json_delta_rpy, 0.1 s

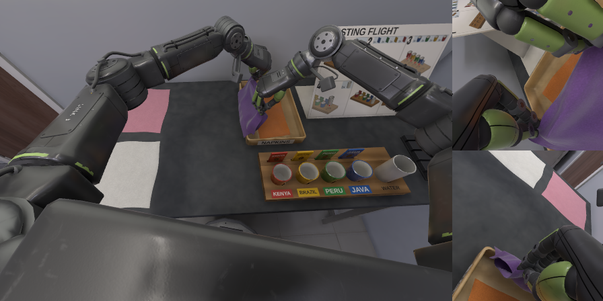R 494 -46 123, 1 0 -100, -22 98 0, 0, tips 14 55 118, 21 58 126, 3 57 125, -13 53 122, -28 54 109. L 658 2 122, 44 10 -89, -22 98 0, 0, tips 14 -44 125, 24 -50 125, 4 -50 127, -13 -47 121, -28 -49 109. Base. Head 10 60. Camera 91 11 539, 49 9 -87, 17 -98 0

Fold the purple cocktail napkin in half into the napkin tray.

{"right": {"position": {"x": 1.2, "y": -6.3, "z": -2.6}}, "left": {"position": {"x": 1.3, "y": -5.6, "z": -3.7}, "grip": 0.01}}
